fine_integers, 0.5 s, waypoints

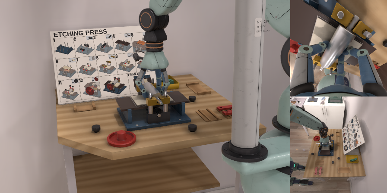R 429 227 88, -3 1 -100, -2 -100 -1, 26, tips 0 -35 147, 6 13 141, -7 13 141. Base. Camera -558 561 482, 89 -27 -36, -30 -95 -2
42944,22665,8797,-31343,304,546,2620,0,-3480,14682,552,1282,14098,-684,1282,14114,0,0,0

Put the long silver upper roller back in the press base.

42929,22619,8689,-31328,297,532,2753,0,-3689,14679,743,1392,14089,-882,1392,14110,-16,-10,0
